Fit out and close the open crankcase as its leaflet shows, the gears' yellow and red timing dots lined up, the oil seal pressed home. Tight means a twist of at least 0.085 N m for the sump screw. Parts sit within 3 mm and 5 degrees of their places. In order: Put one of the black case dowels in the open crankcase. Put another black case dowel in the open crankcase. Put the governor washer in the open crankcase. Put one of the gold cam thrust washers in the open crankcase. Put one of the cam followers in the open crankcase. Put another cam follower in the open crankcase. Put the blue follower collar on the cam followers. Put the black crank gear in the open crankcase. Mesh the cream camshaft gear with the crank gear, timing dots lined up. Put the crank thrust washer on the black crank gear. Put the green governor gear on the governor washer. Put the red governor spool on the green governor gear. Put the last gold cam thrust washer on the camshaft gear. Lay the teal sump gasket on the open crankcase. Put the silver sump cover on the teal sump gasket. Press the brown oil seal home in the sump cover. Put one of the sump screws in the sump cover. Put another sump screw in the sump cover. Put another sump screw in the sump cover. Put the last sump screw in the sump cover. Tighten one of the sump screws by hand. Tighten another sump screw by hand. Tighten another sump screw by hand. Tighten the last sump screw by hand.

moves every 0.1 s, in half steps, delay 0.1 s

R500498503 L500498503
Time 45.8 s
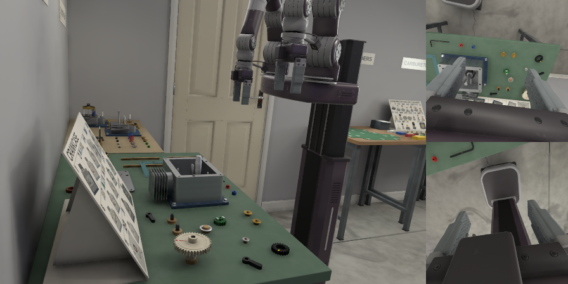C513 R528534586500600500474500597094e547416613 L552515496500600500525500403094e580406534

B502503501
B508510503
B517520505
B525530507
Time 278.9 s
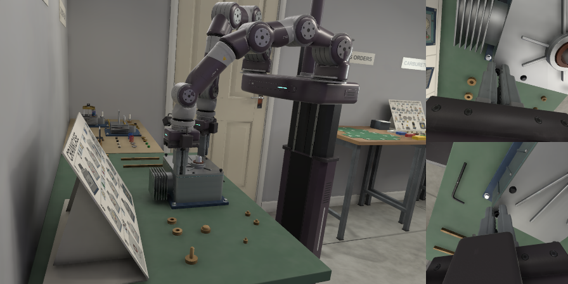C513 R494580540500600500444500417009e507457559 L479582487499600500594501534009e527477509

R502498504500612500500 L503500502500610500500
R502498504502612501500 L503500502498608499500
R502498504502610501500 L503500502498608499500
R502498504500610500500 L503500502498610499500
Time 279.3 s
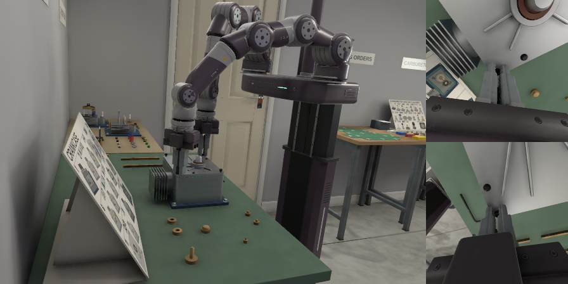C513 R494580540499600500400499496009e507457559 L479582487499600500584500446009e527478508

R505498503500610500500 L503500502500610500500
R505498503501610498500 L503500502500610500500
R505498503501610498500 L503500502498608499500
R505498503500610500500 L502500504498610499500
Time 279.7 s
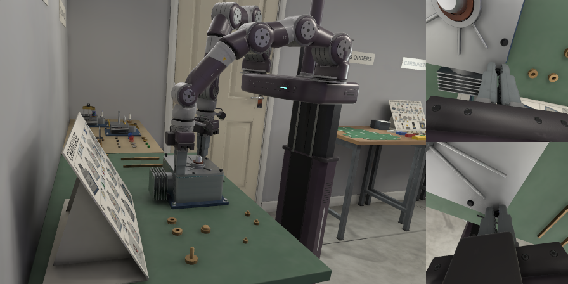C513 R494580540500600500430500571009e507457560 L479582487500600500516500401009e527478508

R505498503500610500500 L502500504500610500500
R505498503500610500500 L502500504500610500500
R505498503500610500500 L503500502500610500500
R505498503500610500500 L503500502500610500500
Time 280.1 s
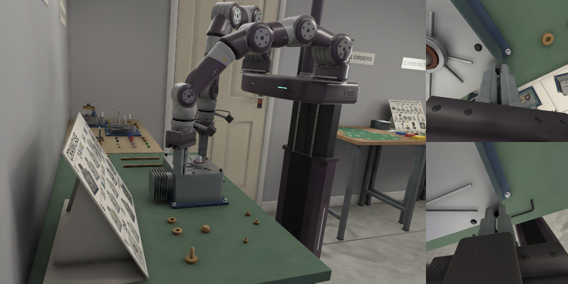C513 R494580540499600500495500600009e507457560 L479582487500600500447500415009e527478509

R504498501501610498500 L503500502500608500500
R504498501500612500500 L503500502500608500500
R504498501500612500500 L502500504500610500500
R504498501500610500500 L502500504500610500500
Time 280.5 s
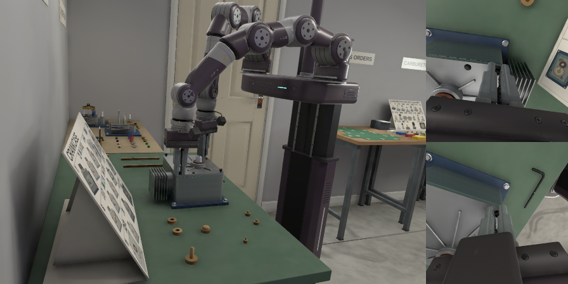C513 R494580540500600500571500570009e507457560 L479582487500600500402500481009e527478508

R503498502500610500500 L502500504500610500500
R503500502500610500500 L503500502500610500500
R503500502500602500500 L503500502500602500500
R503498502500564500500 L503500502500562500500
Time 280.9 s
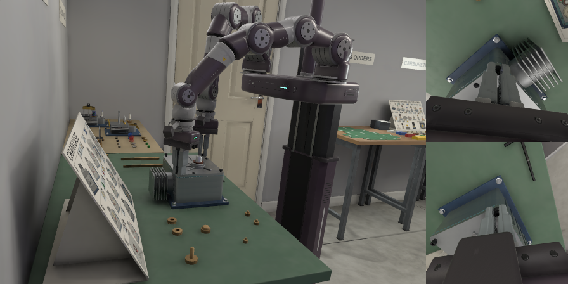C513 R494580540500600500599500485009e507457560 L479582487500600500426500567009e527478508

L503500502500522500500
hold
hold
R503498502500500500510 L503500502500500500510
